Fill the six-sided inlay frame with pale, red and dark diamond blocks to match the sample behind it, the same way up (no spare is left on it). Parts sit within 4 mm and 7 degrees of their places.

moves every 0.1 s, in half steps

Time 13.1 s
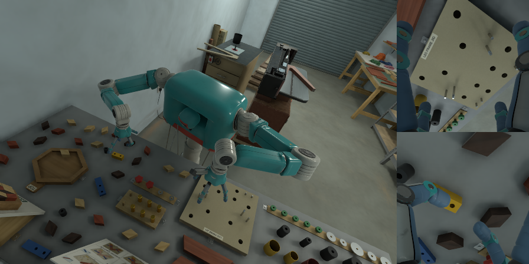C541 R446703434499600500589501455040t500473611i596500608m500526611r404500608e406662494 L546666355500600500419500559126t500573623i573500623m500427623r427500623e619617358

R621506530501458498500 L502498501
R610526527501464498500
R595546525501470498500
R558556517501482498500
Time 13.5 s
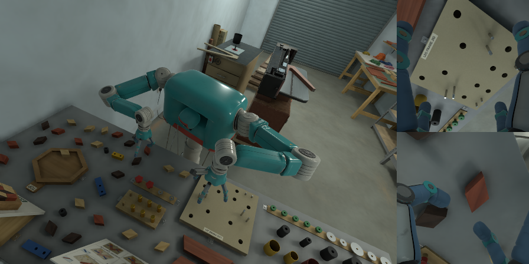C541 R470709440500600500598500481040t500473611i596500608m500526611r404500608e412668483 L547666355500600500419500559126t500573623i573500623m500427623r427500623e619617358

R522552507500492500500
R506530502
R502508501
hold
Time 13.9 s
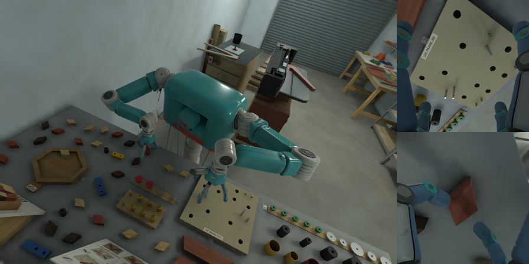C541 R473717441500600500599500485040t500473611i596500608m500526611r404500608e414672483 L546666355500600500419500559126t500573623i573500623m500427623r427500623e619617358

hold
hold
hold
L502496501
hold
L500496503
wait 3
R501510498t500505500m500495500
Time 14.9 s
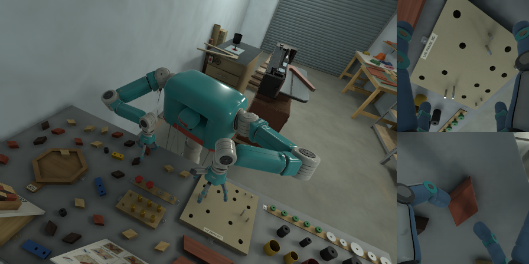C541 R472717441500600500599500485040t500473611i596500608m500526611r404500608e414672483 L546665355500600500419500559126t500573623i573500623m500427623r427500623e619617358

R502520497
R503516500t500505500
Rt500503500m500495500
Rt500503500m500495500
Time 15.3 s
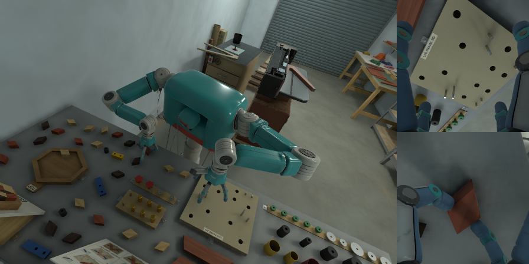C541 R473720440500600500599500485029t500479611i596500608m500521611r404500608e415674484 L546665355500600500419500559126t500573623i573500623m500427623r427500623e619617358

Rt500500499m500498499
R500498500t500504497i498500502m500492495r503500502
R500494500t500508494i496500504m500486491r504500504
R502470501t500510494i495500504m500485490r505500504
R498442499t500511494i495500504m500484491r505500504
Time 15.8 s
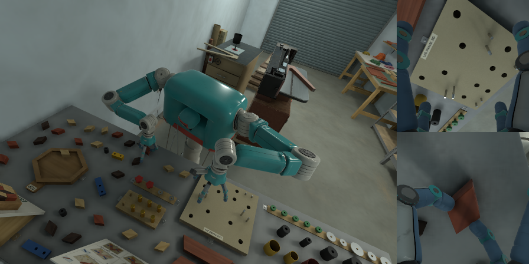C541 R473718440500600500599500485027t500479611i594500611m500520610r407500611e414673483 L546665355500600500419500559126t500573623i573500623m500427623r427500623e619617358

R485414491i495500504r505500504
R465404480498502499500i495500504r505500504e470414490
R434426464500506497500t500511493i494500504m500484490r506500504e467414510
R408458449501510498500e473442525
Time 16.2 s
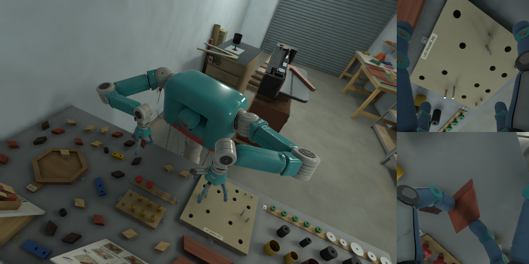C541 R465700435500600500599500483027t500479611i588500615m500520611r413500616e409658482 L547665355500600500419500559126t500573623i573500623m500427623r427500623e619617358

R394482444500510500500i494500504r506500504e482470527
R391494441500510500500i494500503r506500503
R393496443499510502500
R393496443499512502500
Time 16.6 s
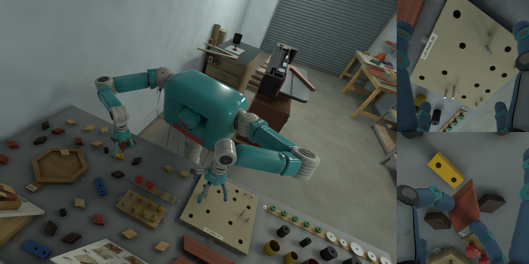C541 R441699422501600500597500475027t500479611i580500620m500520611r420500620e406653486 L546665355500600500419500559126t500573623i573500623m500427623r427500623e619617358

R393498443499512502500i496500502r505500502
R393498443499512502500
R393498443499510502500
R395500442499510502500
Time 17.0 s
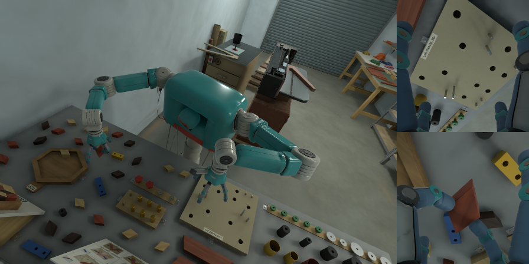C541 R417699409501600500594499467027t500479611i577500621m500520611r424500621e408650481 L546665355500600500419500559126t500573623i573500623m500427623r427500623e619617358

R399514445499510502500
R409530451499508502500
R440544466
R471546482500502503500
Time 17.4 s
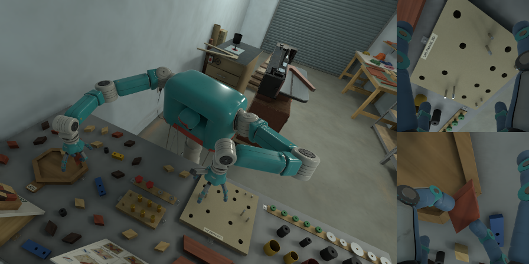C541 R398705398501600500592499462027t500479611i576500622m500520611r425500622e414650469 L546665355500600500419500559126t500573623i573500623m500427623r427500623e619617358

R491528495
R500508500
R502500501499500502500
hold
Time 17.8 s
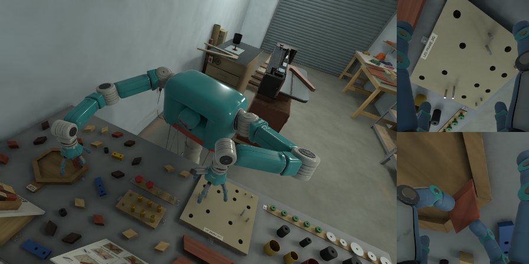C541 R397709397500600500592500461027t500479611i576500622m500520611r425500622e415652468 L546665355500600500419500559126t500573623i573500623m500427623r427500623e619617358

hold
R502500501
R502506501
R503508502
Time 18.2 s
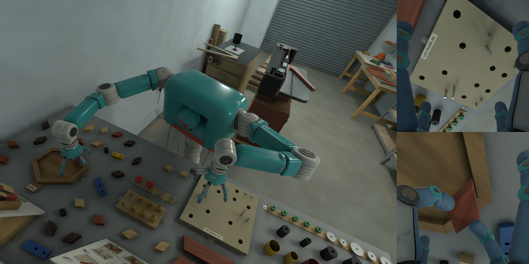C541 R397710397500600500592500461027t500479611i576500622m500520611r425500622e415652468 L546665355500600500419500559126t500573623i573500623m500427623r427500623e619617358

R500508503
R500508503500498500500
R502508501
R502508501
